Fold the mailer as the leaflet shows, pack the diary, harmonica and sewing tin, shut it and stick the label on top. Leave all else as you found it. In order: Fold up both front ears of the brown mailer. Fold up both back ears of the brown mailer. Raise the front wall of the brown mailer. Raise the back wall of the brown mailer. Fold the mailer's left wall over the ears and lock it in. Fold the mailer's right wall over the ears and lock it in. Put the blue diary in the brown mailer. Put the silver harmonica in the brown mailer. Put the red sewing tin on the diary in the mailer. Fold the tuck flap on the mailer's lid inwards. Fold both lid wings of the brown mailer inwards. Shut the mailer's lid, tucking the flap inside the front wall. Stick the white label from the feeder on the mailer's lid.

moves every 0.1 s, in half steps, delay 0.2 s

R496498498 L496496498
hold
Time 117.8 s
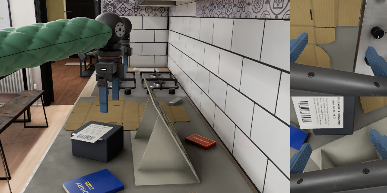C516 R474565447500600500515500599110e390525353 L472569580500600500515500599110e397529681

hold
L499496498
hold
R499496498
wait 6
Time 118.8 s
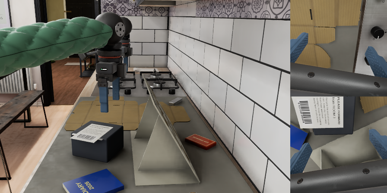C516 R474565447500600500516500599110e390525353 L472569581500600500515500599110e397529681

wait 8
B500501501
B496507509
B488518526
B479529543
L492498516 B473537553
B472539556
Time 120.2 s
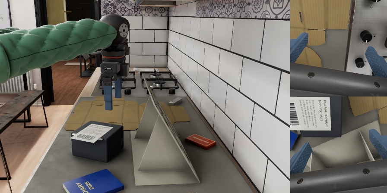C516 R476566459500600501511499599110e394525360 L467569593499600501511499599110e389529689

B475535551
B483524535
hold
hold
hold
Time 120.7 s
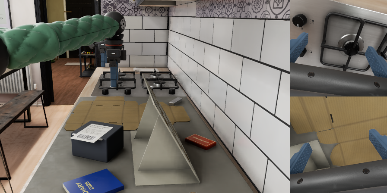C516 R470564512500600499494501600110e408525399 L440569642500600499494501600110e348529721

hold
hold
hold
hold
hold
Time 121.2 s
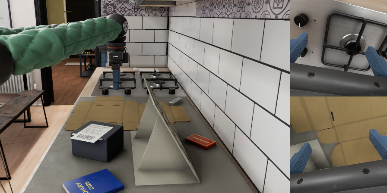C516 R472565510500600500494500600110e409525400 L441569640500600500494500600110e346530722

hold
hold
R492500496500502500460 L495498493500502500460
R470510482500512500460 L487508465500512500460
R452524463500522500460 L483520428500522500460
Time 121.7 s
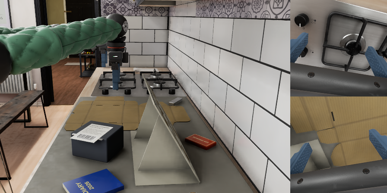C516 R472566509500600500495500600110e409525400 L442569639500600500495500600110e347530722

R440534447500528500460 L480526404500526500460
R439536445500528500460 L479526399500528500460e563506467
R438536448500528500460e462520451 L480526404500528500460
R439534453500528500460e459514453 L481526408500528500460e566512465
R440528454502530499462 L481524408499528498467e569520458
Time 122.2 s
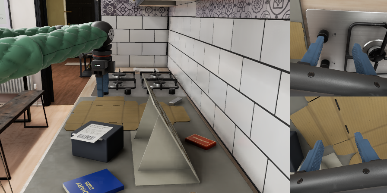C516 R459573499500600500515500599048e401529389 L437576619499600500515500599044e356531718

R436538452500530500500 L477532406500528500500e570528457
R441532451500528500500 L481524405500528500500e571514454
R442534453501526502500 L481526408500528500500
R449536460501522502500 L481530415500524500500
R460536467500520500500 L482530424500522500500
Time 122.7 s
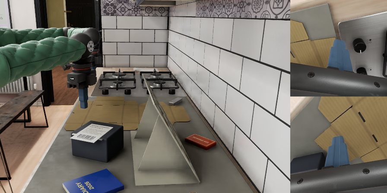C516 R444582487501600500540500592000e387532375 L432583595500600500539500592000e372533708

R469538478500514500500 L488532445499518498500
R477540485500510500500 L492536464497512500500
R485538493500506500500 L494542485
R493536500 L497542495
R496528501 L497536502500500500500e505514494
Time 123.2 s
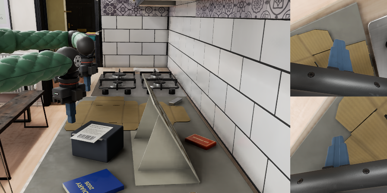C516 R435593480500600500553499585000e378537368 L429592580500600500553500585000e383538698

R498518501e508502504 L498522501e505506494
R498506501e510498507 L498508501e504506495
R498498501
hold
hold
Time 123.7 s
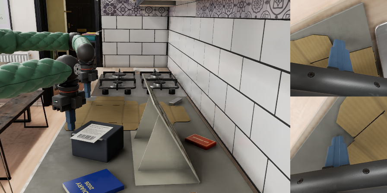C516 R435599480500600500553499585000e377539367 L429599580500600500553500585000e384541697

hold
hold
R497496502 L497496502
R496494505 L495494503
R496494505
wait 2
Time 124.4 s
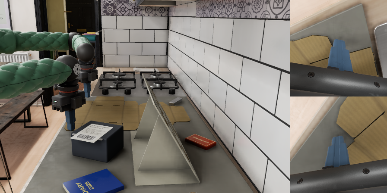C516 R435599480500600500553499585000e377539367 L428599580500600500553500585000e384541698

R497512502498502501500 L498514501
R498524504 L500526500
R497520510 L501522494
R498502514 L500504490
R497488512 L496490491
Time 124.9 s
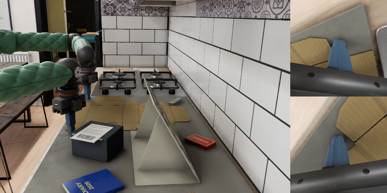C516 R435602480500600500554500584000e378540368 L429602580500600500553500585000e384543698

R493478507 L491480494
R466480504 L465482493
R444486504 L443486492
R454470511 L454470484
R480452517 L480452482
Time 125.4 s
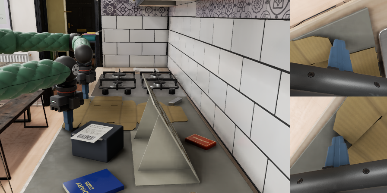C516 R431600482500600499554501584000e378540368 L425600578500600501553499585000e384542697

R496468501 L497470502e500484503
R500506476e482500488 L497506527
R500534476 L497534527e480518517
R497544492e499512498 L496546508
R495538511e517516513 L497540492
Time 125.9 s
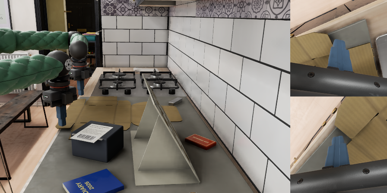C516 R427596480500600500554501584000e375538366 L421596580500600500553500585000e383539699

R501504519 L501506484
R498486518 L500484486
R495476513 L496476488
R494460519 L497462482
R495454528 L497456475
